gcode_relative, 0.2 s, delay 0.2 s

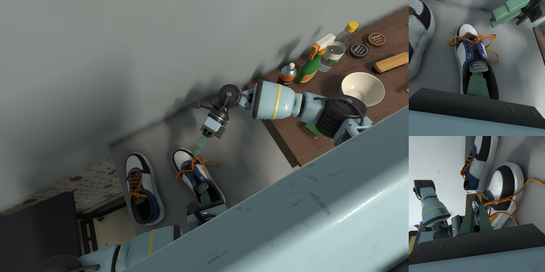R 499 -59 126, -27 90 -34, 31 -26 -91, 13. L 377 2 90, 65 -24 -72, -33 -94 2, 0. Base. Camera 307 -37 744, 33 -11 -94, -59 -80 -11

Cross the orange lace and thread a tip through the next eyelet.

T1 G91 G1 X-5.1 Y5.2 Z2.1 A0.5 B-12.8 C6.0 S13.1
T2 G91 G1 X0.0 Y0.0 Z0.0 A0.0 B0.0 C0.0 S0.1
